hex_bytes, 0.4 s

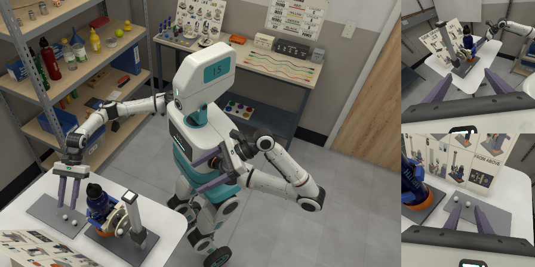R -486 1072 623, -12 71 -70, -99 0 17, 40. L 26 849 615, -80 57 -17, -20 1 98, 100. Base. Camera 1134, 3 72 70, 100 -4 0

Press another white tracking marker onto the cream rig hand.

8077FE8E5800800800B0C80080080080080080037E800800800
